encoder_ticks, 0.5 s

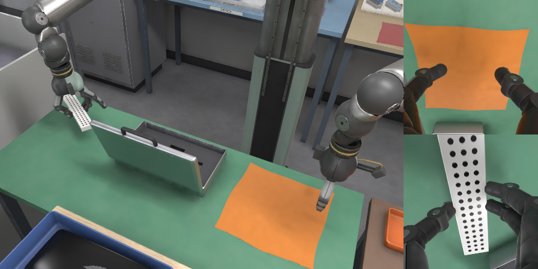R joints 48 50 -47 48 -83 -22 -69, 516 -513 75, -7 6 -100, -84 54 9, 33, tips 0 -26 143, 23 24 146, 0 25 146, -23 80 144. L joints 64 43 -75 83 -84 -19 -56, 547 280 135, 1 1 -100, 100 -5 1, 58, tips 0 39 145, 23 -103 129, 0 -37 146, -23 -103 129. Torso joints 901. Base. Camera 1161 226 799, -68 -30 -67, -43 90 3
2592,2613,1508,2594,1109,1799,1258,33,0,-26,143,23,24,146,0,25,146,-23,80,144,2775,2537,1190,2994,1097,1833,1408,58,0,39,145,23,-103,129,0,-37,146,-23,-103,129,901,0,0,2048

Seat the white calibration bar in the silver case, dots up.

2698,2635,1245,2875,1129,1898,1466,19,0,4,131,23,0,137,0,0,137,-23,79,145,2774,2537,1190,2994,1099,1832,1407,59,0,39,145,23,-103,129,0,-36,147,-23,-103,129,902,0,0,2048
